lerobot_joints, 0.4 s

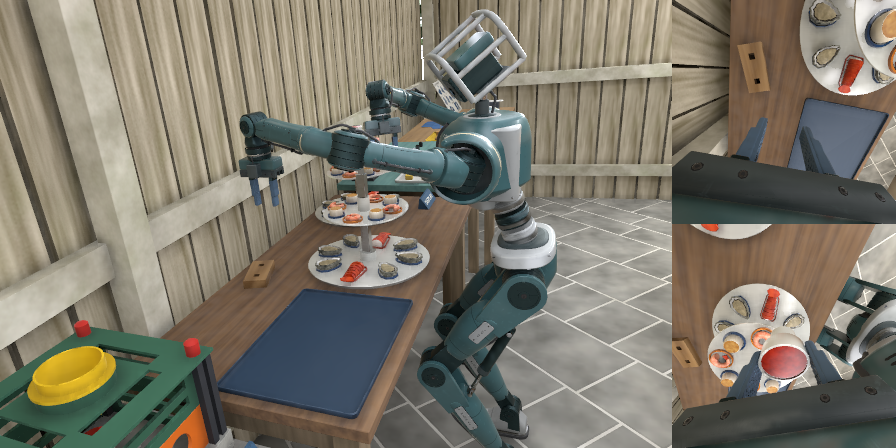R joints 108 27 -77 110 -61 96 -30, 331 -33 1079, -9 15 -98, -88 -48 1, 57. L joints 115 41 -107 62 -73 99 -73, 559 338 1053, 0 0 -100, -100 4 0, 46. Torso joints 334. Base. Camera -141 1450 1446, 39 -86 -35, -92 -37 -10
{"right_j1.pos": 108.3, "right_j2.pos": 27.0, "right_j3.pos": -76.6, "right_j4.pos": 109.6, "right_j5.pos": -61.0, "right_j6.pos": 95.7, "right_j7.pos": -30.3, "right_grip.pos": 52, "left_j1.pos": 115.4, "left_j2.pos": 41.4, "left_j3.pos": -107.1, "left_j4.pos": 62.3, "left_j5.pos": -73.1, "left_j6.pos": 98.8, "left_j7.pos": -72.9, "left_grip.pos": 42, "t1.pos": 333.8, "forward.pos": 0.0, "left.pos": 0.0, "turn_left.pos": 0.0}

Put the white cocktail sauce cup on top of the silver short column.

{"right_j1.pos": 114.5, "right_j2.pos": 11.3, "right_j3.pos": -75.6, "right_j4.pos": 91.1, "right_j5.pos": -59.8, "right_j6.pos": 98.0, "right_j7.pos": -25.7, "right_grip.pos": 43, "left_j1.pos": 115.5, "left_j2.pos": 41.3, "left_j3.pos": -107.1, "left_j4.pos": 62.4, "left_j5.pos": -73.2, "left_j6.pos": 98.8, "left_j7.pos": -72.7, "left_grip.pos": 42, "t1.pos": 333.9, "forward.pos": 0.0, "left.pos": 0.2, "turn_left.pos": 0.0}
